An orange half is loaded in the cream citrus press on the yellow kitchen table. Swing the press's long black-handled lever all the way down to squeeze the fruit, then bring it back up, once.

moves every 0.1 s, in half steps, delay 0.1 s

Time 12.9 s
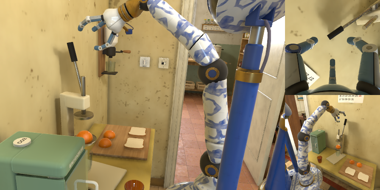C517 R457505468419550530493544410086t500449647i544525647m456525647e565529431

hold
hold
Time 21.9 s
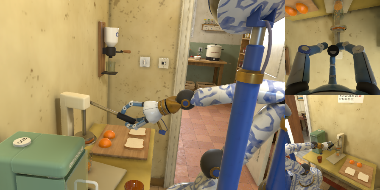C517 R496586456417548529449455426037t500478645i518510644m468519647e624542414

hold
hold
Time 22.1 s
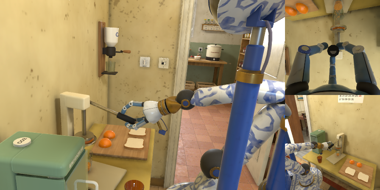C517 R496586456417548529449455426037t500478645i518510644m468519647e624542414

hold
hold
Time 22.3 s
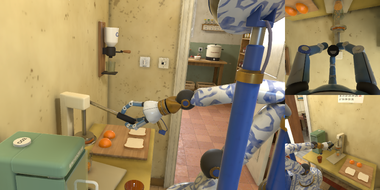C517 R496586456417548529449455426037t500478645i518510644m468519647e624542414

hold
hold
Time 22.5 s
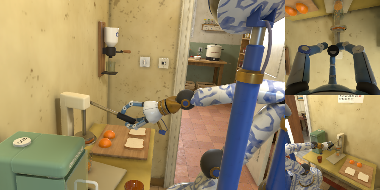C517 R496586456417548529449455426037t500478645i518510644m468519647e624542414

hold
hold
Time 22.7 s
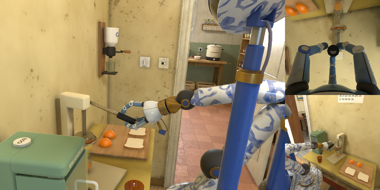C517 R496586456417548529449455426037t500478645i518510644m468519647e624542414

hold
R491506503
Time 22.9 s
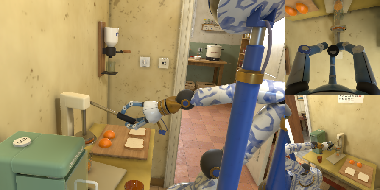C517 R496586456417548529449455426037t500478645i518510644m468519647e624542414

R494498503503496489500t500497501i503502501m511493498
R496496501530480482500t500492502i508505502m506497499
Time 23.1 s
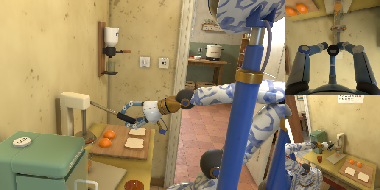C517 R496585456418549528449457425037t500477645i519510645m469517647e624542414

R496500501559462475500t500490502i510506502m502499500
R494502500572454471500t500492501
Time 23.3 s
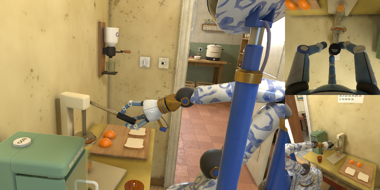C517 R496585456418550528458480412045t500471646i524514646m469516647e625542417

R496502501573454472500m503501499
R497500500574454474500
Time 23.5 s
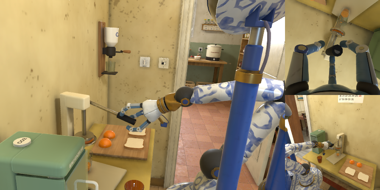C517 R496585456419551528473509404050t500467647i528516646m471517647e625542421

R500496500569458476500
R501480499541474486500m499500500
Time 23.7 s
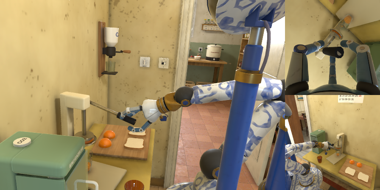C517 R496585456419551528491537407049t500467647i528516646m472517646e626542425

R506462497514490495500t500502500i499499500m501499500
R509442497t500505499i494497499m505496499
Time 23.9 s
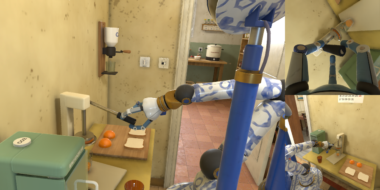C517 R496581456419551528496543410051t500467647i530517647m472516646e628544427

R507422499499500499500t500511497i485492495m513492496
R499408499t500515494i477487490m519489492
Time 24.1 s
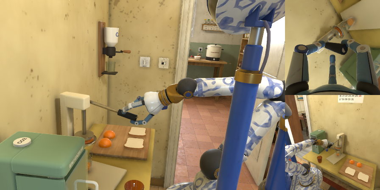C517 R498573456419552528496543410042t500472646i528516647m477513645e629545430

R489398503499502499500
R479396506500502497500t500506497i485492493m508495496
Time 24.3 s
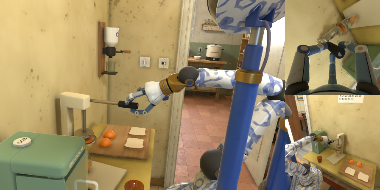C517 R497562456420553528496542410023t500482642i520511643m484508642e627543433

R469400510499500499500t500490505i504504503m491507505
R457404516499500499500t500488506i506505505m489508506
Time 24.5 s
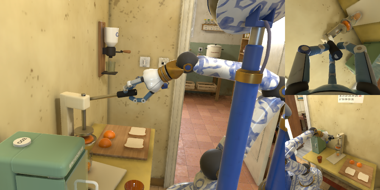C517 R494551457420554528497542409025t500481642i520511644m483509643e622540434

R447408520m488509506
R434416521500500500500t500497501m496502501
